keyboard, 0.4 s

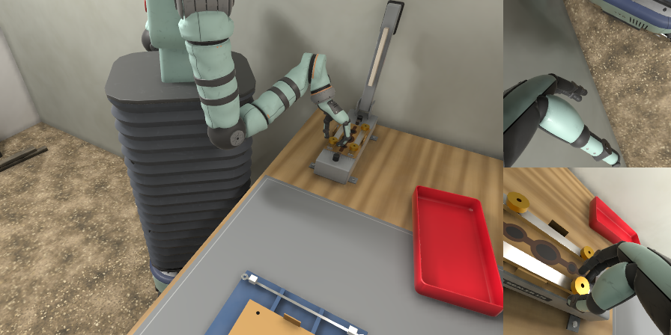R 249 527 772, 0 100 0, 71 0 -70, 31, tips 13 17 105, 20 61 105, 5 61 105. L -321 866 1253, -72 67 18, -69 -71 -12, 81, tips 13 10 103, 18 -89 104, 3 -89 105. Base. Camera 1366, 2 64 77, 100 -3 0

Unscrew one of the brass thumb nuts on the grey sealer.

R> q1 x9 thumb 0 6 0 index 0 -5 0 middle 0 -5 0
